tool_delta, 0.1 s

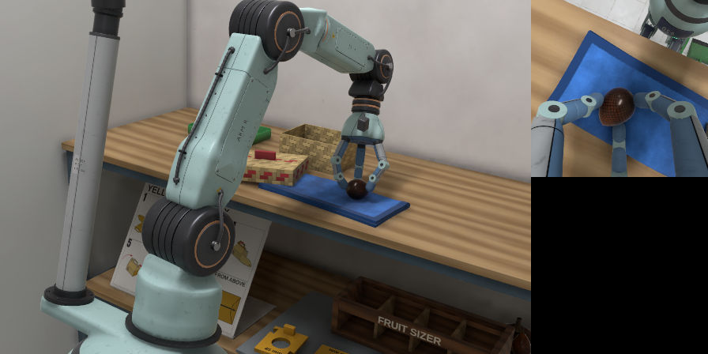R 210 496 1332, -10 91 -40, -77 19 60, 43, tips 0 -31 146, 25 13 146, -25 14 146. Base. Camera 536, 1 34 94, 100 -4 0

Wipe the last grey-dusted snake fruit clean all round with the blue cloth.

R500494502516493504485t500512496i491491496m506492497 B500500500
